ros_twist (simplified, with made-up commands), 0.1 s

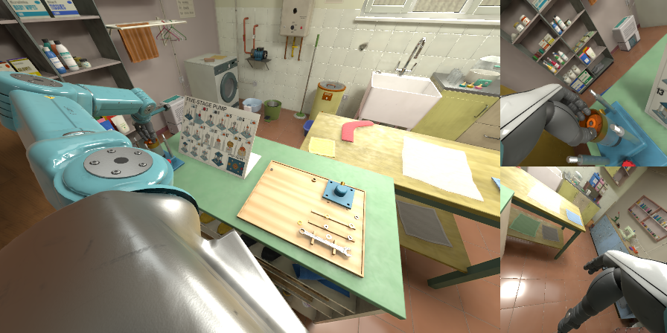R 371 -450 1142, 0 0 -100, 97 -24 0, 96, tips 15 -12 123, 21 106 124, 4 106 125. L 106 830 1021, 0 -1 -100, 37 -93 1, 25, tips 15 -27 124, 24 -67 125, 6 -67 125. Base. Head 53 45. Camera 89 65 1459, 43 57 -70, 80 -60 0

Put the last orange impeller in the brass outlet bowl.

right_twist: {linear: {x: 0.000, y: 0.000, z: 0.000}, angular: {x: 0.00, y: 0.00, z: 0.00}}
right_gripper: {position: 0.096}
right_thumb: {thumb_x: 0.000, thumb_y: 0.000, thumb_z: 0.000}
right_index: {index_x: 0.000, index_y: 0.000, index_z: 0.000}
right_middle: {middle_x: 0.000, middle_y: 0.000, middle_z: 0.000}
left_twist: {linear: {x: 0.036, y: -0.037, z: 0.150}, angular: {x: 0.00, y: 0.00, z: -0.26}}
left_gripper: {position: 0.052}
left_thumb: {thumb_x: 0.000, thumb_y: 0.000, thumb_z: 0.000}
left_index: {index_x: 0.000, index_y: -0.030, index_z: -0.008}
left_middle: {middle_x: 0.000, middle_y: -0.029, middle_z: -0.008}
cmd_vel: {linear: {x: 0.000, y: 0.000}, angular: {z: 0.00}}
head: {pan: 0.00, tilt: 0.00}
